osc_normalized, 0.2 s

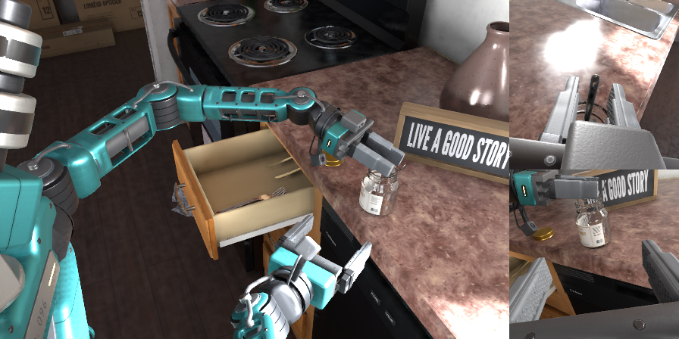R 511 112 1002, 69 71 -12, 72 -70 0, 94. L 653 249 1034, 65 -73 -21, -75 -66 0, 32. Camera 335 -357 1551, 8 77 -63, 99 -13 -3

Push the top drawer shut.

[0.000, 0.000, 0.000, 0.000, 0.000, 0.000, -1.00, -0.120, 0.065, 0.163, 0.069, -0.009, -0.042, 0.32]
